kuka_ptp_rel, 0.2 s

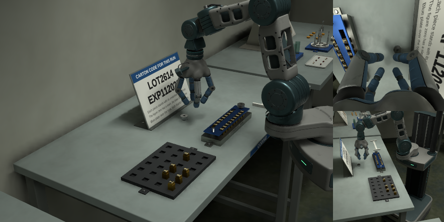R joints -6 53 9 109 0 62 43, 461 -234 979, 0 0 -100, 1 -100 0, 41, tips 0 -30 158, 29 0 158, 0 30 158, -30 0 157. Torso joints 578. Base. Camera 706 1186 1604, -9 -90 -42, -99 11 -3

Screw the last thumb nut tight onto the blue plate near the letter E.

PTP_REL {A1 0.48, A2 -2.83, A3 3.60, A4 -2.77, A5 0.16, A6 -0.51, A7 -2.63}
GRIP(40.3)
